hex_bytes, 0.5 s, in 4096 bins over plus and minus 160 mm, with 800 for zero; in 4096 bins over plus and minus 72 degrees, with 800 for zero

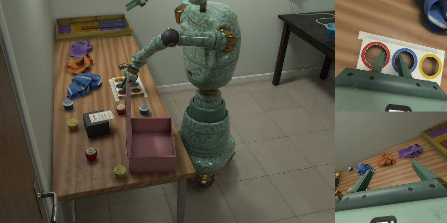R -255 729 2316, -85 50 -18, -14 12 98, 110. L -255 1061 1820, -49 86 -14, -27 0 96, 35. Base. Camera 1083, 1 56 83, 100 -1 0

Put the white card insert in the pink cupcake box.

8008008008008008000008038018038017FC801BF4800800800
